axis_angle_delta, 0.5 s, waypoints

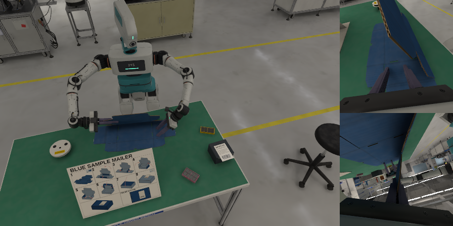R 586 -102 144, -10 98 -18, -88 0 47, 3. L 602 162 19, 1 -66 -75, -100 -1 0, 50. Base. Camera 1542 169 1182, -69 6 -72, 10 100 -1

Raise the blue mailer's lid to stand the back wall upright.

right position: -6.8 0.1 2.3; rotation: 0.03 -1.00 -0.02 21.1; gripper: 0.0
left position: -0.2 0.0 -1.6; rotation: 0.90 0.23 -0.37 1.3; gripper: 5.0
base: 0.0 0.0 0.0
